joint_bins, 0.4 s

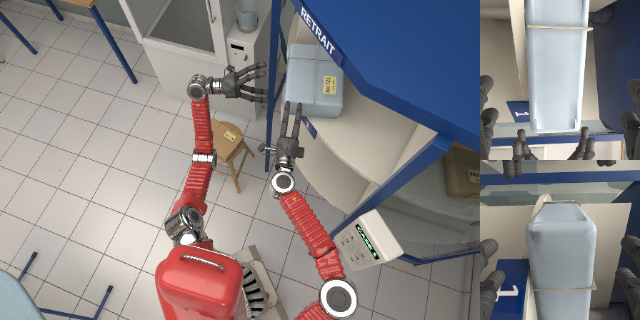R joints 113 -11 -86 83 22 -40 86, 494 379 1324, 57 82 0, 0 0 100, 121, tips 18 -69 147, 18 68 147, -18 67 147, -18 -68 147. L joints 39 46 45 102 -91 84 -22, 477 542 1323, 89 -44 8, -7 4 100, 126, tips 18 74 147, 18 -74 147, -18 -74 146, -18 74 147. Torso joints 421. Camera 169 -59 2206, 12 39 -91, 91 -41 -6

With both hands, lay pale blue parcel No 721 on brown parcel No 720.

129 111 125 95 132 144 123 221 128 131 128 128 124 128 128 124 128 128 132 128 128 128 128 128 128 128 128 255 128 128 128 128 128 128 128 128 128 128 128 128 128
